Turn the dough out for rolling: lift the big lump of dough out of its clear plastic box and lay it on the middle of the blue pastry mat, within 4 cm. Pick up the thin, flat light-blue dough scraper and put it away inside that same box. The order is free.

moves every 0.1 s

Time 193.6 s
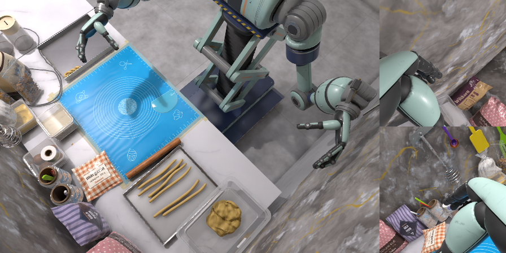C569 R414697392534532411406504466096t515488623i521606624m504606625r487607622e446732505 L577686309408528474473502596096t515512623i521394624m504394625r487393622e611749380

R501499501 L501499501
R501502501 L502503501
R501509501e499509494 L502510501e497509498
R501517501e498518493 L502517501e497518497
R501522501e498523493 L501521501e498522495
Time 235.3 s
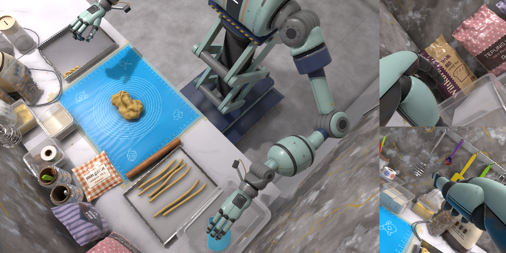C569 R390725428463582457445443439000t564595580i523580605m505584611r486578606e439690546 L514736257462577449551564557082t515503624i521406625m504406625r488405622e618721339

L484462519t500498500
L475467526t500499500
L468474531
L468477530
L472482527
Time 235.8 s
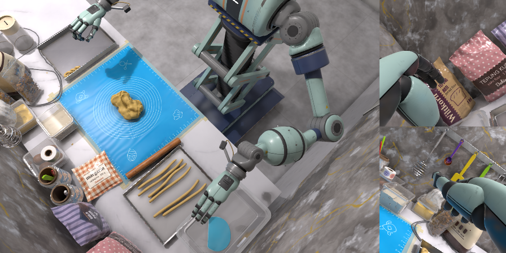C569 R390725428463582457445443439000t564595580i523580605m505584611r486578606e439690546 L501718270462577449551564557080t515501624i521406625m504406625r488405622e609721335

L479485521
L489491513
L497496505
hold
hold
hold
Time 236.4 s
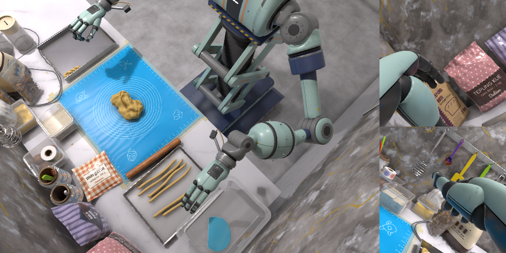C569 R390725428463582457445443439000t564595580i523580605m505584611r486578606e439690546 L495714276462577449551564557080t515501624i521406625m504406625r488405622e603722334

hold
L502499500
hold
hold
hold
hold
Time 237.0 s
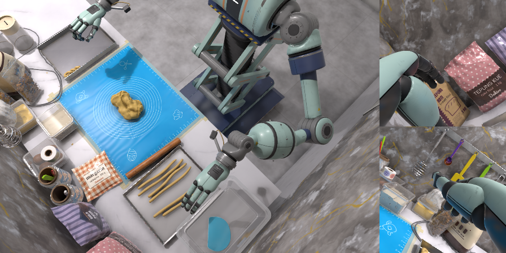C569 R390725428463582457445443439000t564595580i523580605m505584611r486578606e439690546 L495714276462577449551564557080t515501624i521406625m504406625r488405622e603722334

hold
hold
hold
hold
hold
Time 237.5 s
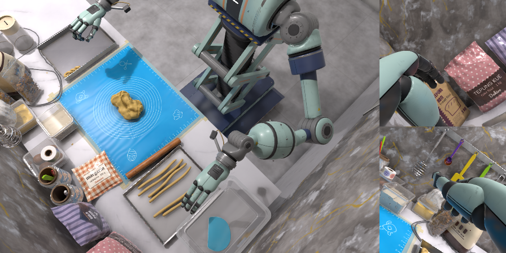C569 R390725428463582457445443439000t564595580i523580605m505584611r486578606e439690546 L495714276462577449551564557080t515501624i521406625m504406625r488405622e603722334

done
